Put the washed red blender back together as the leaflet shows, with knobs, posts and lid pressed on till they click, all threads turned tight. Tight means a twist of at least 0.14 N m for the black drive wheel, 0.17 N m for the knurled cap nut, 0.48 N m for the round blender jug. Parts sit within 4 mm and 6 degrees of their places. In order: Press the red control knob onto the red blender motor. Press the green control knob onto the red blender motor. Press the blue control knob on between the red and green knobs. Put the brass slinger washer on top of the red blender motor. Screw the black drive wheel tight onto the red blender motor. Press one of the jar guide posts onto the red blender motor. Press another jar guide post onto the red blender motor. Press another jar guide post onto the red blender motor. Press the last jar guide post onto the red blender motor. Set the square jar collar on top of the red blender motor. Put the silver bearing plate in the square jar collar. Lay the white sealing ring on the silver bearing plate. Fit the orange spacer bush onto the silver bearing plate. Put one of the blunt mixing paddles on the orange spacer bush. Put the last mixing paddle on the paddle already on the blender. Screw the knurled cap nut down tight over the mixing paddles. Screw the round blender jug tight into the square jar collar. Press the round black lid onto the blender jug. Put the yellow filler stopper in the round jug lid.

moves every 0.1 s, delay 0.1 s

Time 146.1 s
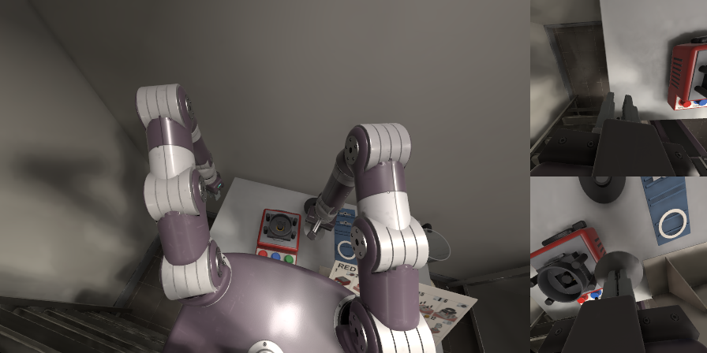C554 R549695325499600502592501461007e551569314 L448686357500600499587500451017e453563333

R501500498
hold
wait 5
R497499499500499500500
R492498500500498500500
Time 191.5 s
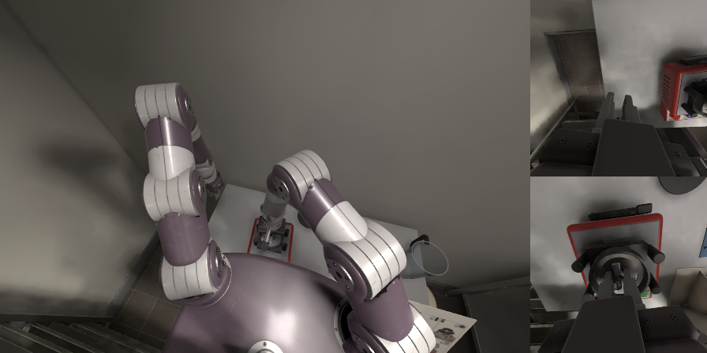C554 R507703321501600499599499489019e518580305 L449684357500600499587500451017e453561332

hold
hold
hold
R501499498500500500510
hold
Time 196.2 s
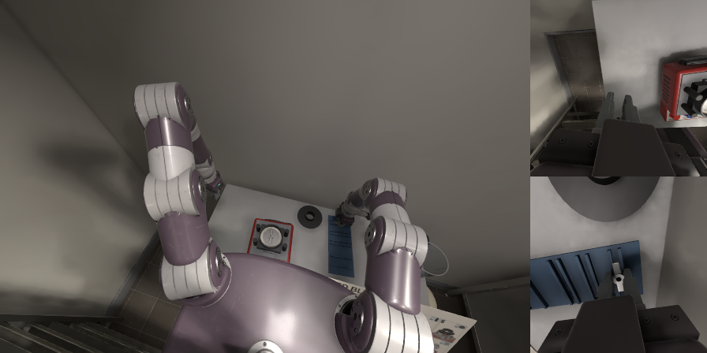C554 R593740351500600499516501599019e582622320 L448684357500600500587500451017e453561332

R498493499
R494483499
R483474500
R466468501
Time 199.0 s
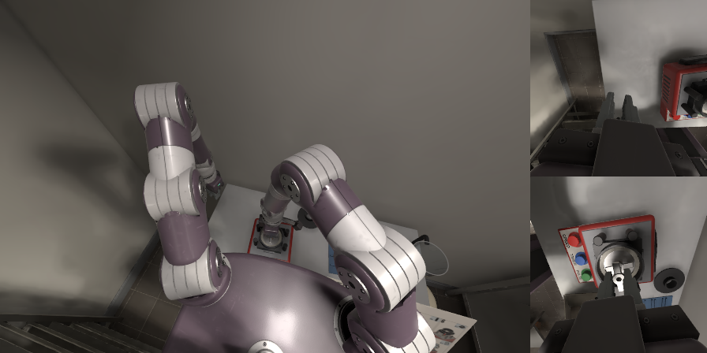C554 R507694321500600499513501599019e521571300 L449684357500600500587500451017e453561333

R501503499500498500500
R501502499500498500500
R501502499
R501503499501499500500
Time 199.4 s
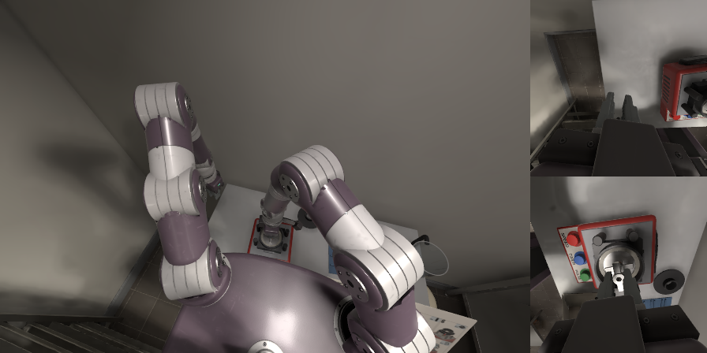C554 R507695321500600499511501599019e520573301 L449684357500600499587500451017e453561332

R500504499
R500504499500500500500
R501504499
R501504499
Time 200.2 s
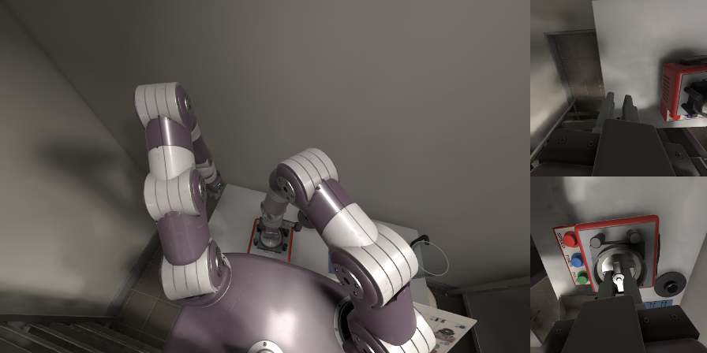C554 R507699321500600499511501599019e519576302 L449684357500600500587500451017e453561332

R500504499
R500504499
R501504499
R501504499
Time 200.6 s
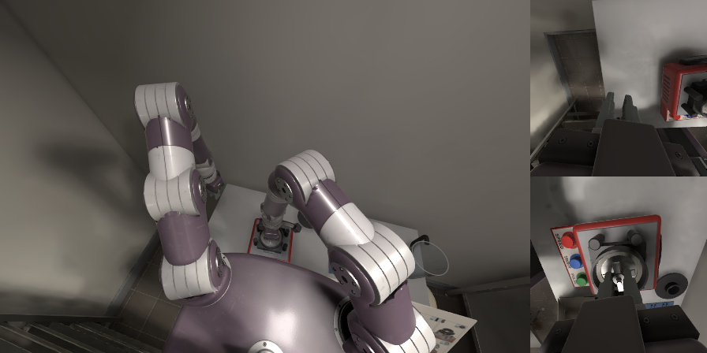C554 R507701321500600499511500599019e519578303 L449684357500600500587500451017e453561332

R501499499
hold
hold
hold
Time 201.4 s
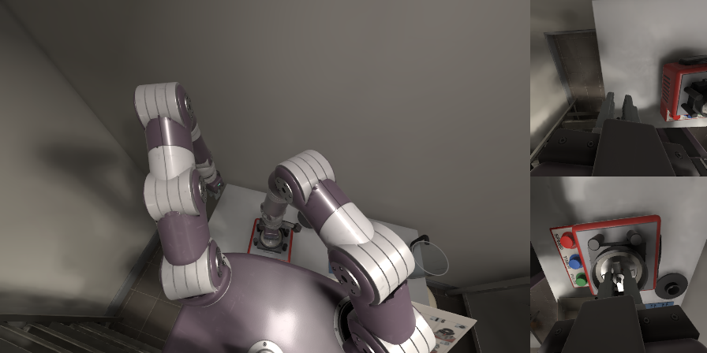C554 R507701321500600500511500599019e519578303 L449684357500600500587500451017e453561332

hold
hold
R503493499
R507485499500500500519
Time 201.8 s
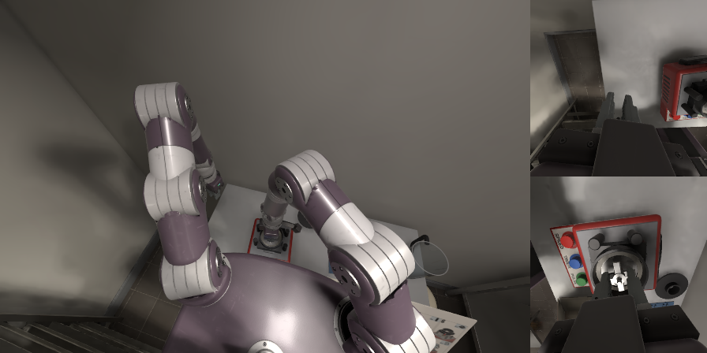C554 R507701321500600499511501599029e519577303 L449684357500600499587500451017e453561332

R521484498500504500500
R539489496500508500500
R552497495500512500500
R558505495500514500500
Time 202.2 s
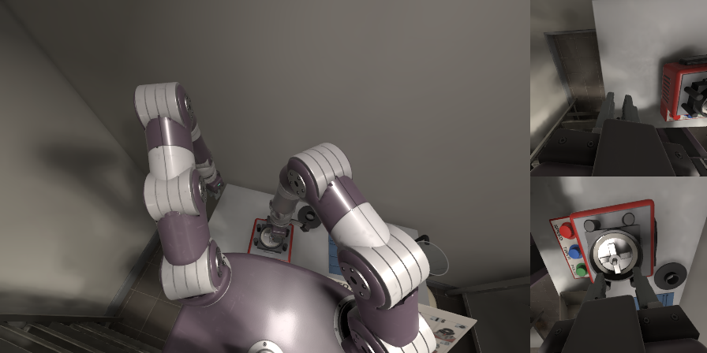C554 R522696320500600499521501598048e530571304 L449684357500600500587500451017e453561333

R560511495500515499500
R559513495500517499500
R558514495500518500500
R558514496500518500500e550514499 Le500500501
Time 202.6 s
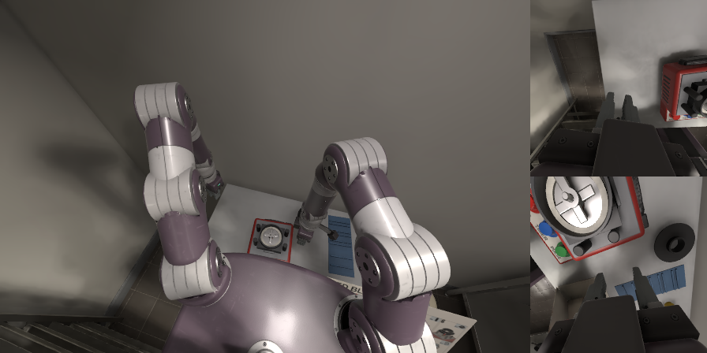C554 R544701318500600499542501591048e548575311 L449684357500600500587500451017e453561332

R559513496500519500500e551515491 Le500500501
R559512496501520500500
R559512497501520500500
R559513498500520499500
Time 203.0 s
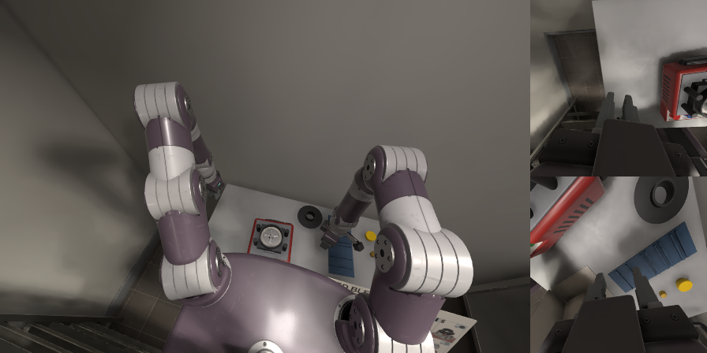C554 R569707317500600500566500575048e571581310 L448684357500600500587500451017e453561333

R559513498500520499500e547516490 Le500500500
R560512498500519499500e547516489
R560514498500519499500e544517487
R560515498500519499500
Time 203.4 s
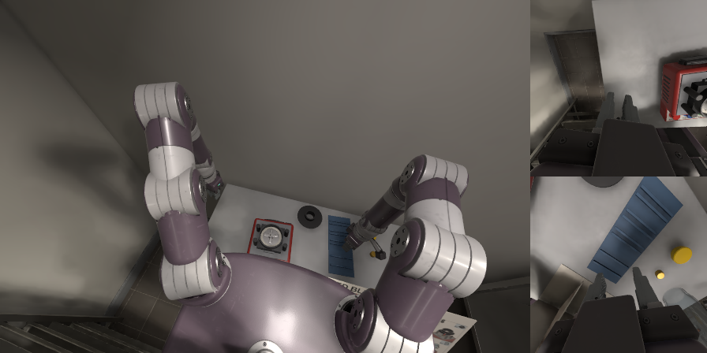C554 R594713315500600499585501553048e591588306 L448684357500600500587500451017e453561332

R558519497500518499500
R555525497501516499500
R545531497501515499500
R533535497500514499500
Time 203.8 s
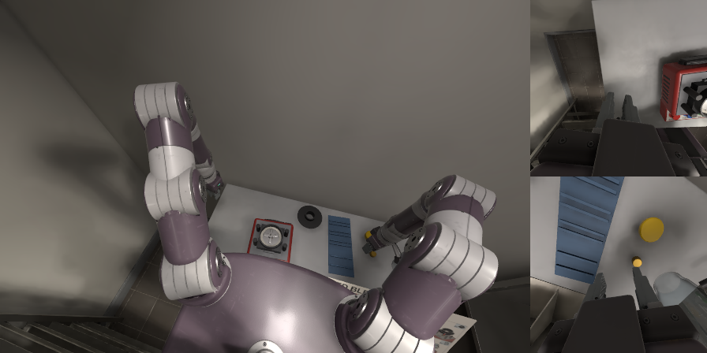C554 R617723315499600500595501530048e606601300 L448684357500600500587500451017e452561333

R520531497500511499500
R508522498500507499500
R502512500
hold
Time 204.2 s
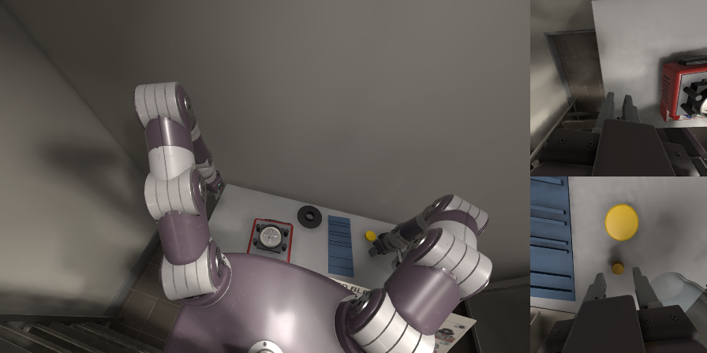C554 R624735314499600499599501516048e609612299 L448684357500600500587500451017e452561333

hold
hold
R498507499
R498513499501501500500
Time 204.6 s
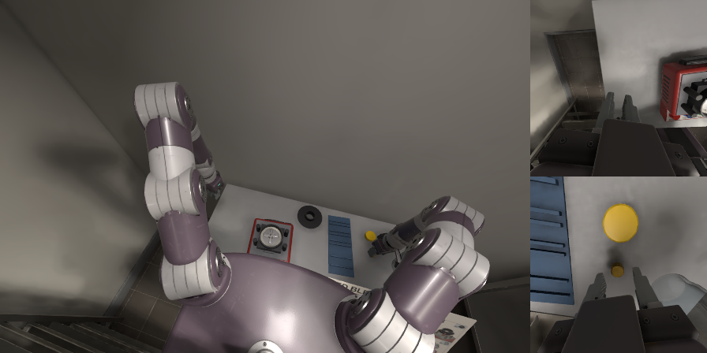C554 R624736314500600499599500516048e609614299 L448684357500600500587500451017e452561333

R498515499
R499512499
R500506499
R499501499
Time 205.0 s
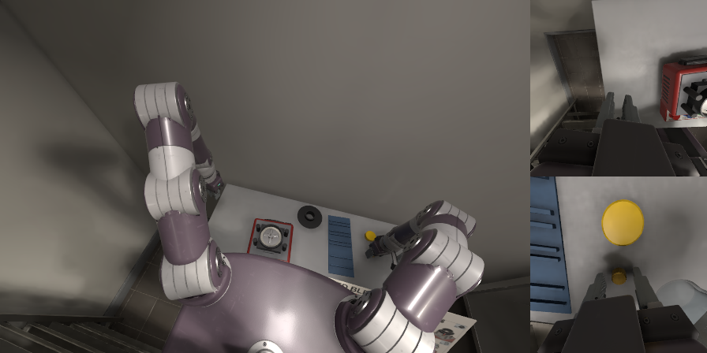C554 R624742314500600500599500515048e609619299 L448684357500600500587500451017e452561333

hold
hold
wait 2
R500500500
R501500500500500499460
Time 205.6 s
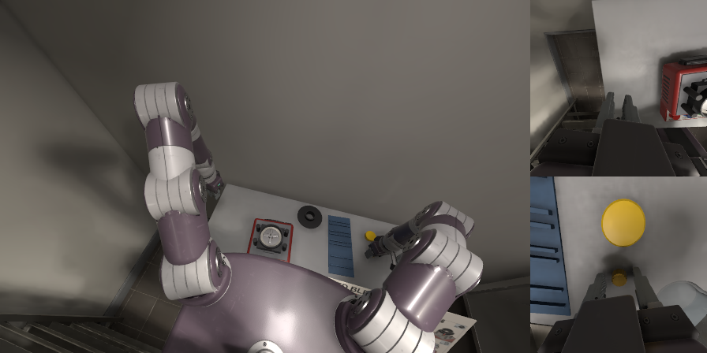C554 R624742314500600500599500515048e609619299 L448684357500600500587500451017e452561333

R500499500500500499460
R499499500500500500460
R500499499500500500490
R499497499500499500490
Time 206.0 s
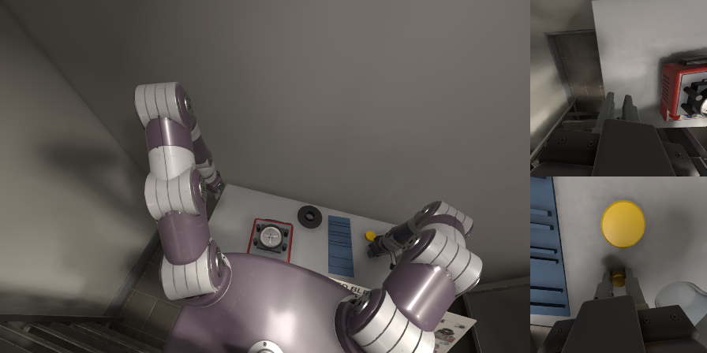C554 R624742314500600500599500515024e609619299 L448684357500600500587500451017e452561333

R495488500500497500490
R488477500500493500500
R471469501500486500500
R454466502500479501500
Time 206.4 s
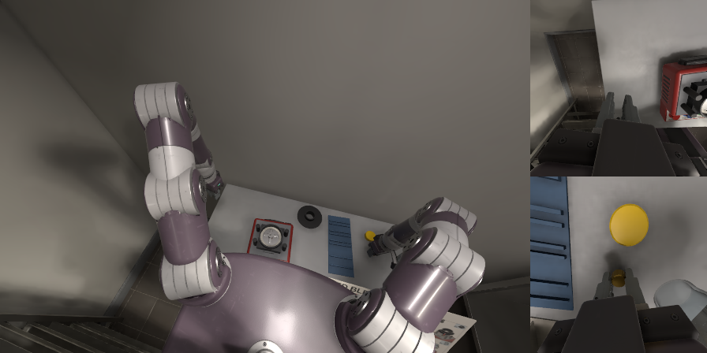C554 R620736314501600500597499523024e605609301 L448684357500600500587500451017e452561333

R444469503499474501500
R440473503499471501500
R439475503500469500500e453475510 Le499500500
R438476502500468500500e448475506
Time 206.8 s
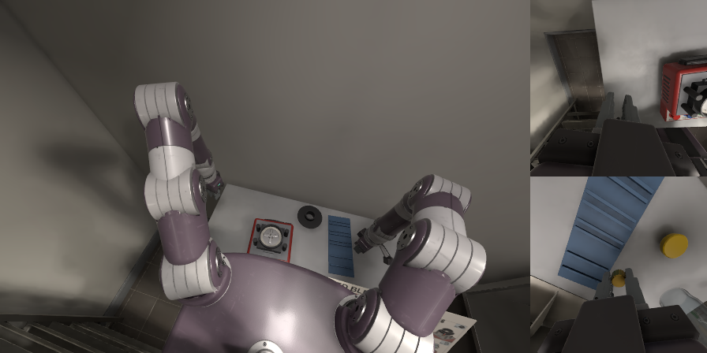C554 R596723316500600500581500559024e588596306 L448684357500600499587500451017e453561332

R438476501500466500500e449477506
R438476500499464501500
R438477500499464501500
R439477500500464501500
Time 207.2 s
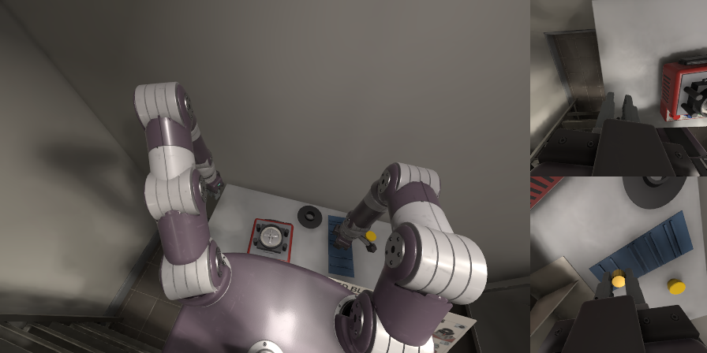C554 R570712318501600500541500591024e565585308 L449684357500600500587500451017e453561333

R439477500500463501500
R441478499500465501500
R451482499500471501500
R461486499500477501500
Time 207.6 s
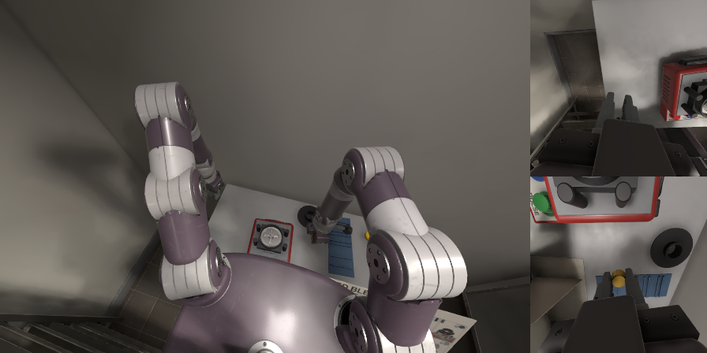C554 R543701320501600500485500599024e544575309 L449684357500600500587500451017e453561333

R466488499500480501500
R471489499500483501500e473489508 Le500500499
R478492499500487500500e479493505
R484495498500491500500
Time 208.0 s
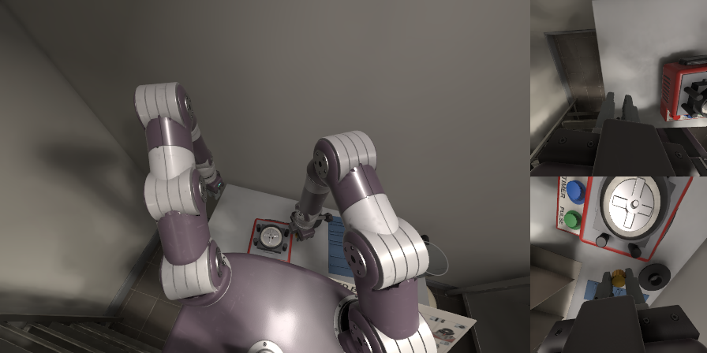C554 R530697320501600500461500592024e533571311 L449685357500600500587500451017e453562332

R485495498500492500500
R484494498500492501500
R484493499499492501500
R485493500499492501500
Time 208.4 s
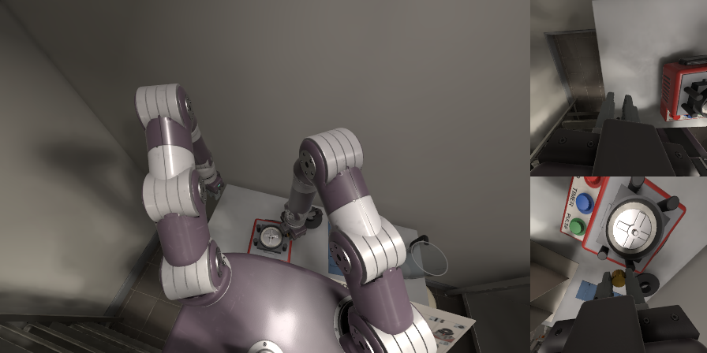C554 R523694320501600500450500587024e528569308 L449685357500600500587500451017e453562333

R482494499499490501500
R470492500500484501500
R462492501500479500500
R471500501500482500500
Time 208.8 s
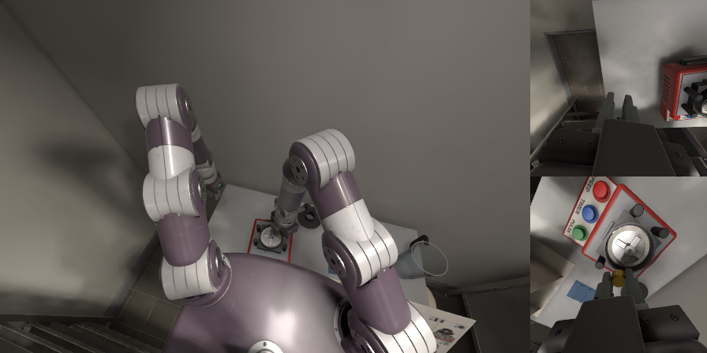C554 R512692320500600500435500576024e520568304 L449685357500600499587500451017e453562332

R485507500500488501500
R496507499500494501500
hold
hold
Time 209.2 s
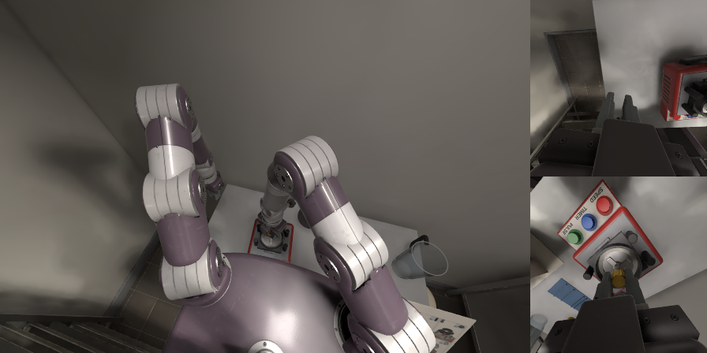C554 R506694321500600499424501564024e518570304 L449685357500600499587500451017e454562332

hold
hold
hold
hold
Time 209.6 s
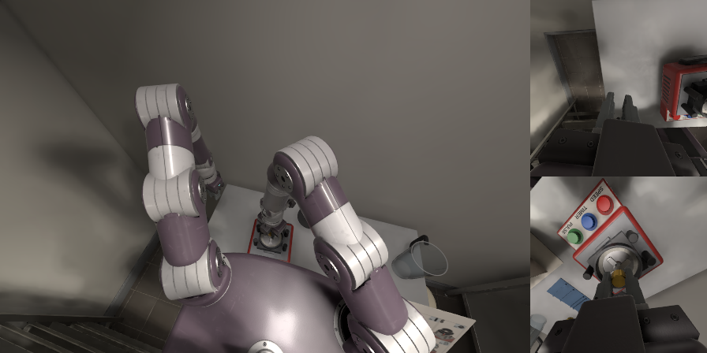C554 R506694321500600499424500565024e518570304 L449685357500600500587500451017e453562333

R501501499
R502503499
R502503499
R501503499
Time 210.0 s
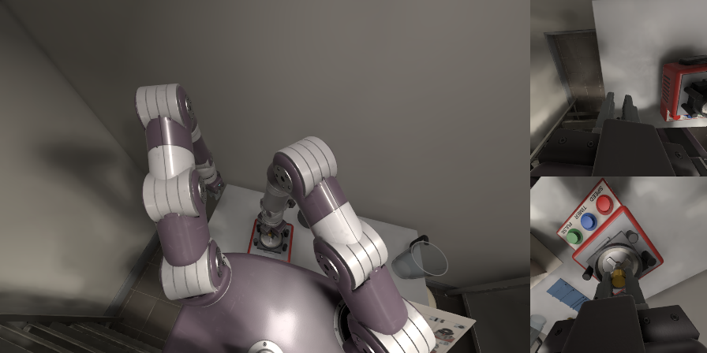C554 R507695321500600499424500565024e518571305 L449685357500600500587500451017e453562333

R501503499
R501504499
R501504499
R501504498
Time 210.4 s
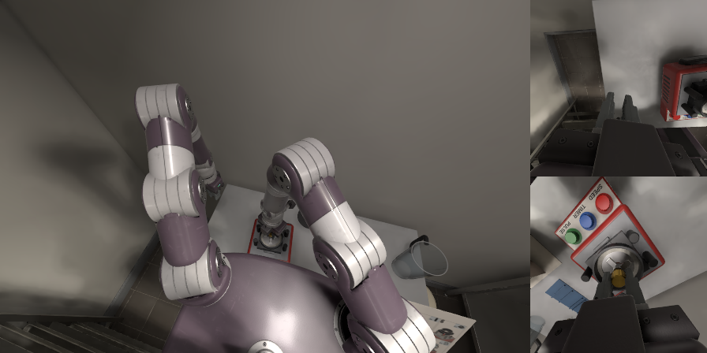C554 R507697321500600499424501565024e517573306 L449685357500600500587500451017e453562333

R500504498
R500504499
R501499499
hold
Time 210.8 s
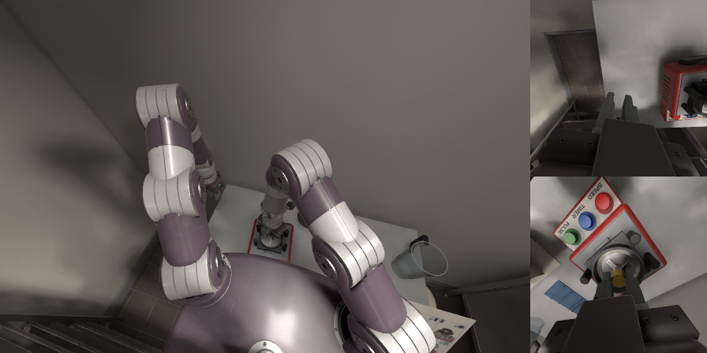C554 R507698321500600500424500565024e517574306 L449685357500600500587500451017e453562333

R500499499
hold
hold
hold
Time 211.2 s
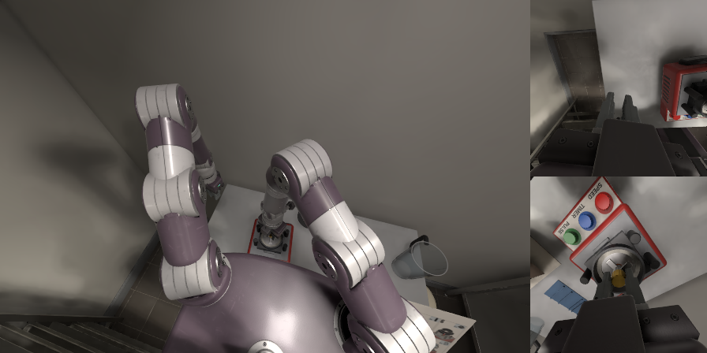C554 R507698321500600499424500565024e517574306 L449685357500600499587500451017e453562332

R500499499500503500500
R500499499500522500500
R500499499501541500500
R501499499501550500500
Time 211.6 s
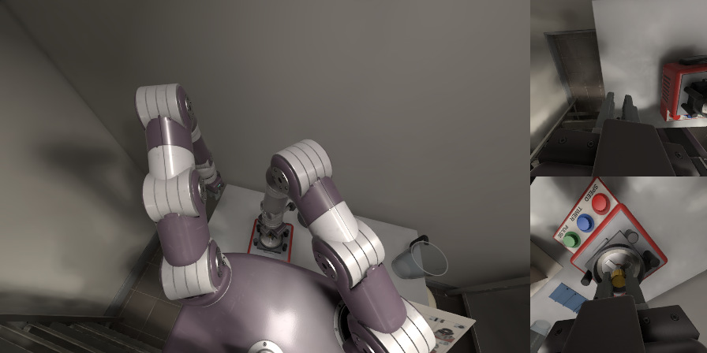C554 R507698321500600500440500580024e517574306 L449685357500600500587500451017e453562333

R501499499500551501500
R500499499500552501500
R500499499500552500500
R500499498500551500500
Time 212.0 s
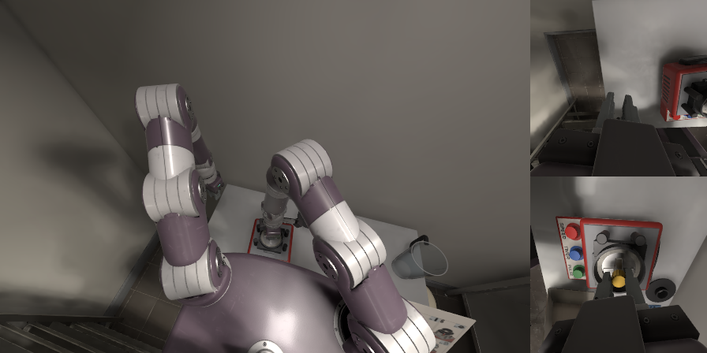C554 R507698321500600500514500599024e517574306 L449685357500600500587500451017e453562333

R500499498500551500500
R500499499500552500500
R500499499500552500500
R500499499501551501500
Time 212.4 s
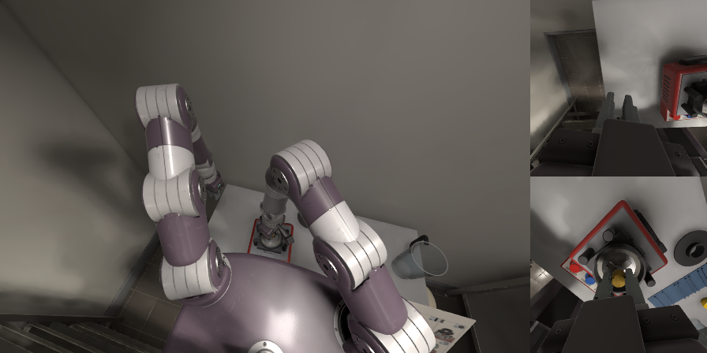C554 R507698321501600500585499553024e517574306 L449685357500600500587500451017e453562333

R500499498501551501500
R500499498500552500500
R500499499500552500500
R500499499500552501500
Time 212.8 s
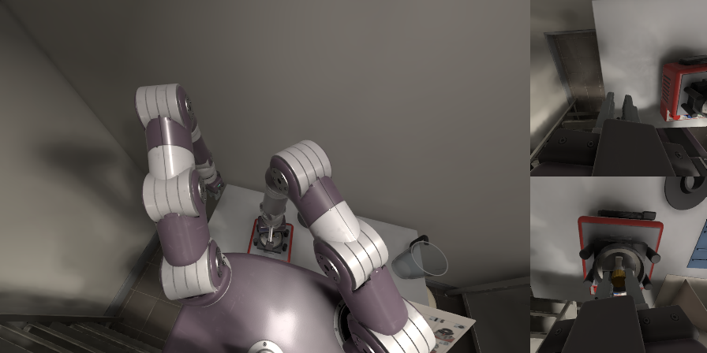C554 R507698321501600500599499487024e516574305 L449685357500600499587500451017e453562333

R500499499500551501500
R500499499500551500500
R500499499501552500500
R500499499501552500500
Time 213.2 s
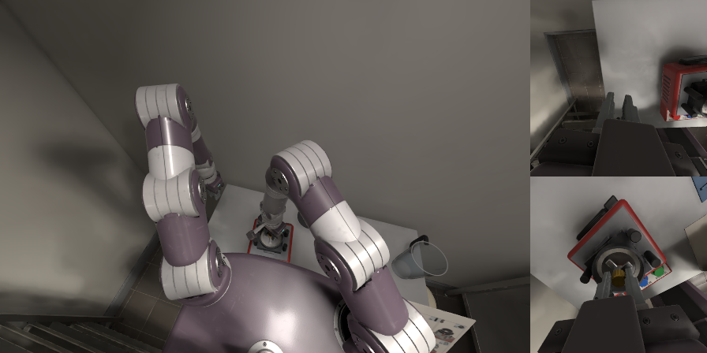C554 R507698321501600499562499421024e517574306 L449685357500600500587500451017e453562333

R500499498500551500500
R500499499500551501500
R500499499500552501500
R500499499500552500500
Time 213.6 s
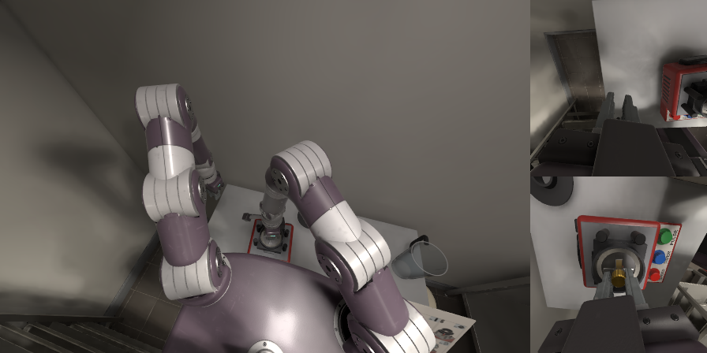C554 R506699321500600499488499401024e517574306 L449685357500600499587500451017e453562332

R500499499500548500500
R500499499501529500500
R500499499501510500500
hold
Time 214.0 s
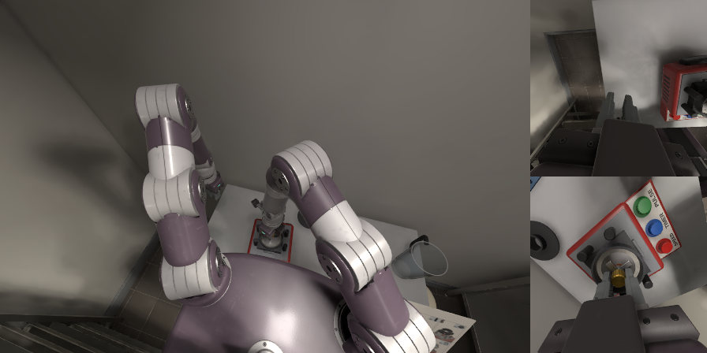C554 R507699321501600499438500422024e517574305 L449685357500600500587500451017e453562333

hold
R500499499500500500510
hold
hold
